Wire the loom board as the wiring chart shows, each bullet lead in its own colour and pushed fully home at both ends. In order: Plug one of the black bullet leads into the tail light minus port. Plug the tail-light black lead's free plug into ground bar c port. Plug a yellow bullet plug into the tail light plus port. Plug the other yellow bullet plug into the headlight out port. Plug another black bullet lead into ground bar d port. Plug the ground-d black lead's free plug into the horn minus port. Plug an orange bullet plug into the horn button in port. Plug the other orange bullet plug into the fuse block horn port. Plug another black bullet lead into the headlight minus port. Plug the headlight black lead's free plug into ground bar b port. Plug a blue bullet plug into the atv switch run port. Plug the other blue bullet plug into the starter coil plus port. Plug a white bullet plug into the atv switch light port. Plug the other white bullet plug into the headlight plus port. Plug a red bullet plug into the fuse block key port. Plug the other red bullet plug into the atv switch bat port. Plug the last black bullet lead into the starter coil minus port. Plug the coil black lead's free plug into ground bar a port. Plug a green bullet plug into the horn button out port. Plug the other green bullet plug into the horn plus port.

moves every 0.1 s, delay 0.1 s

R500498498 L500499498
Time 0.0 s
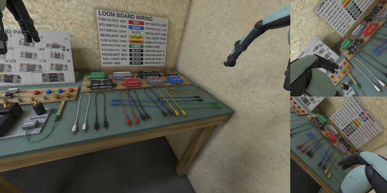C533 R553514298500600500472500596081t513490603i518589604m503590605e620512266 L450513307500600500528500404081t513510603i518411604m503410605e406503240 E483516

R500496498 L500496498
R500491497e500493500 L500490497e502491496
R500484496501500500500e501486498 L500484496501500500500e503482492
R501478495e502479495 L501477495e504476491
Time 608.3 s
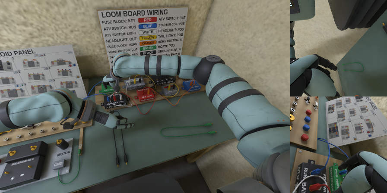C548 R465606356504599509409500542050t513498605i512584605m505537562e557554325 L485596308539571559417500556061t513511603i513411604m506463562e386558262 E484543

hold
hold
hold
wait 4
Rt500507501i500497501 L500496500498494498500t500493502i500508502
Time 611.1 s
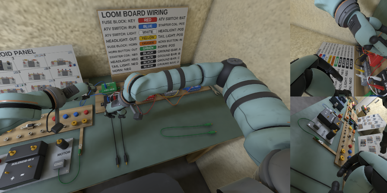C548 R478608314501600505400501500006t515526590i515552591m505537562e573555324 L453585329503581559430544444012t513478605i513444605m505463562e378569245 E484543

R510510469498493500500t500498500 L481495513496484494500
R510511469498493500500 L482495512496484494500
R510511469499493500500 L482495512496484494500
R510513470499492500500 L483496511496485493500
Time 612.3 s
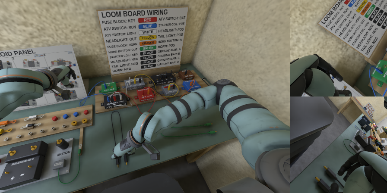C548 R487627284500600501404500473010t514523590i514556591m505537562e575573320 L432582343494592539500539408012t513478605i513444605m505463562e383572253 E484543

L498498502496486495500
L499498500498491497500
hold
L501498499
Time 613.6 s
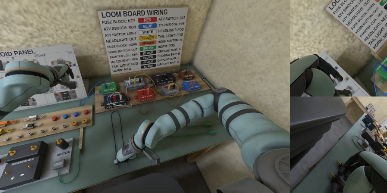C548 R488637282500600500404500472010t514523590i514556591m505537562e577580318 L431581344493594534518535408012t513478605i513444605m505463562e386572258 E484543

R500500499
hold
Ri500501501
Rt500502500i500498501
R501500499t500505500i500496501
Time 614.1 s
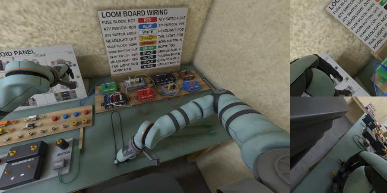C548 R488638282500600500404500472010t514523590i515555591m505537562e577581317 L431582344493594534518535408012t513478605i513444605m505463562e386572258 E484543

hold
R502500499i500496500
R502500499i500496500
Rt500498500i500500501
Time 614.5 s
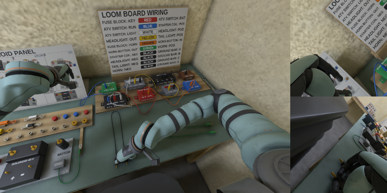C548 R488638282500600500404500472004t514528590i515551591m505537562e577581317 L431582344493594534518535408012t513478605i513444605m505463562e386572258 E484543

Rt500500499i500498499m500500499
Rt501503498i501496498m500500497
Rt501506497i501493497
Rm500500497
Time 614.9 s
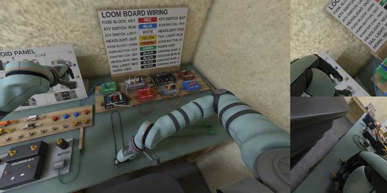C548 R488638282500600500404500472003t515527589i515550590m505537561e577581317 L431582344493594534518535408012t513478605i513444605m505463562e386572258 E484543

Rt501507498i501493498m500500497
hold
Rt501508497m500500497
R501496499i501494498
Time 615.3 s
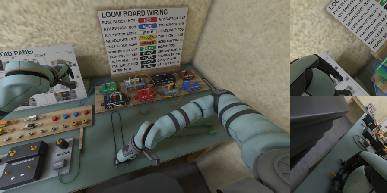C548 R488638282500600500404500472002t515528590i516548590m506537557e577581317 L431582344493594534518535408012t513478605i513444605m505463562e386572258 E484543

R501493499m500500497
R500490499t501508496i501493497
R500489499
Rt501509496m500501498
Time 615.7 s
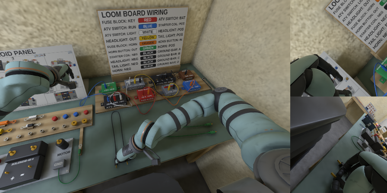C548 R488635282500600501404500472001t515528590i515548591m506537554e577580318 L431582344493594534518535408012t513478605i513444605m505463562e386572258 E484543

hold
R501498499
hold
R500497499t501511495i502491496 L501499499499501499500
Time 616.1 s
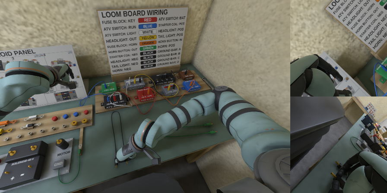C548 R489634282500600500404500472002t515528590i515548591m506538553e577579318 L431582344493594534518535408012t513478605i513444605m505463562e386572258 E484543

R497489501503496503500t502516491i503486492m500500501 L500499498497506496500
R494480504506492506500t502519489i503484489 L499499496496511493500
R489478508508490507500i503483489 L499500494496513491500
R484478512509488507500m500500499 L500501492496514490500
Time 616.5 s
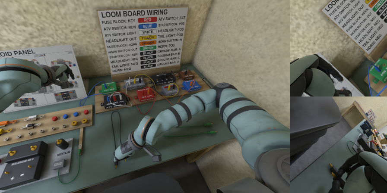C548 R486629283494600506407497465001t515530590i516548591m506538554e576576319 L431582343504595530510529405012t513478605i513444605m505463562e384571255 E484543

R480479516509488507500i503483488 L500501490496515490500
R477480519509488508500t503518489 L501502488495514490500
R474481521509488508500 L502503486495514490500
R472482523509488508500 L503504485495514491500
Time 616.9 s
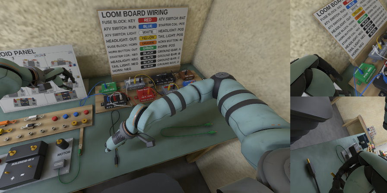C548 R476620292481597517415493447000t514530590i516548591m506538553e572567323 L432583338524595520493522403012t513478605i513444605m505463562e381571249 E484543

R471483525509488508500 L503505485496514491500
R471484525509488508500 L503505485496514490500
R471485525510488509500 L504506484495514490500
R472487524510488509500 L505506484495514491500
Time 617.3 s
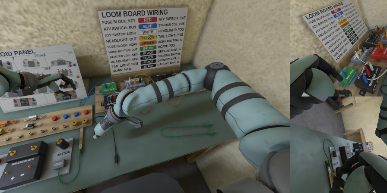C548 R463613303466591525428492431000t514530590i516547591m506538552e564559325 L433586331540591507475518405012t513478605i513444605m505463562e379572243 E484543

R474489522509488508500 L506507484495514491500
R477491520509487508500 L507508485495514491500
R481493518510487509500 L507509487495514491500
R485495515510488509500 L508509488495514491500
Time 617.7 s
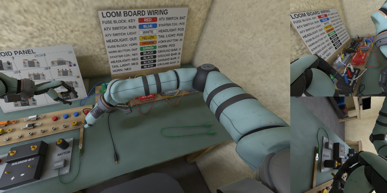C548 R451609313450582528443494418000t514530590i516547591m506538552e557561325 L436590324552585491457516411012t513478605i513444605m505463562e380576241 E484543

R490498510510488508500 L510511488496512492500
R495500506509489508500 L511513489497509494500
R498499502506494505500 L508508493498505497500
R501498500503498502500 L504501497
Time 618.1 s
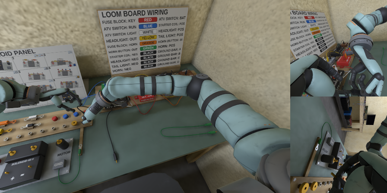C548 R446609317436572529458499409000t514530590i516547591m506538552e554569323 L439595319559578477445517418012t513478605i513444605m505463562e382582242 E484543

R501498498
L501498499500500500500
R501499499
hold
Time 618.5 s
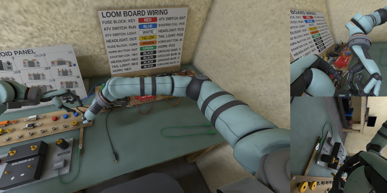C548 R446608317436571529459500409000t514530590i516547591m506538552e554570323 L440595319559577477445517418012t513478605i513444605m505463562e383582242 E484543

hold
hold
hold
hold
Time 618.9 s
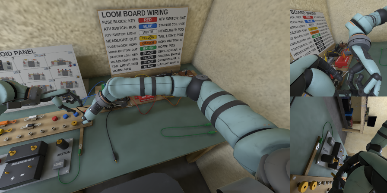C548 R446608317436571529459500409000t514530590i516547591m506538552e554570323 L440595319559577477445517418012t513478605i513444605m505463562e383582242 E484543

hold
hold
hold
hold
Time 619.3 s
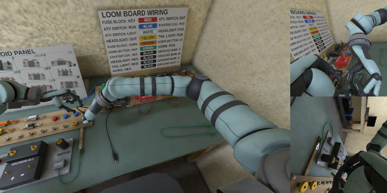C548 R446608317436571529459500409000t514530590i516547591m506538552e554570323 L440595319559577477445517418012t513478605i513444605m505463562e383582242 E484543

hold
hold
hold
hold
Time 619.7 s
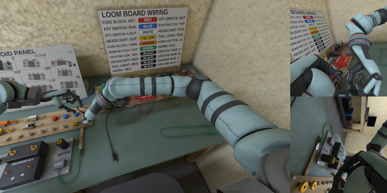C548 R446608317436571529459500409000t514530590i516547591m506538552e554570323 L440595319559577477445517418012t513478605i513444605m505463562e383582242 E484543

hold
hold
hold
hold
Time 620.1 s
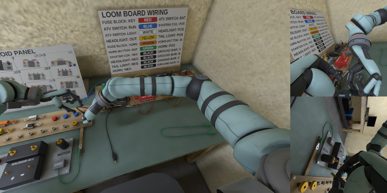C548 R446608317436571529459500409000t514530590i516547591m506538552e554570323 L440595319559577477445517418012t513478605i513444605m505463562e383582242 E484543

hold
hold
hold
hold
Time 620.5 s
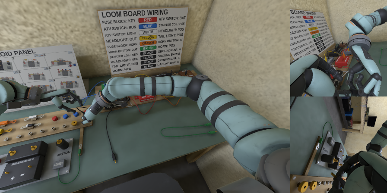C548 R446608317436571529459500409000t514530590i516547591m506538552e554570323 L440595319559577477445517418012t513478605i513444605m505463562e383582242 E484543

Rt504518490
hold
L502502499502499499500
L504508497505498496500
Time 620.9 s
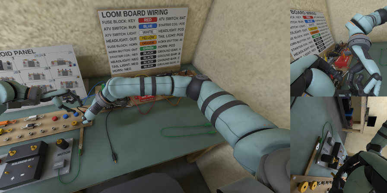C548 R446608317436571529459500409000t515530590i516547591m506538552e554570323 L440595319559577477445518418012t513478605i513444605m505463562e383582242 E484543

L505513496507497495500
L507513496
L508511497
L507508498
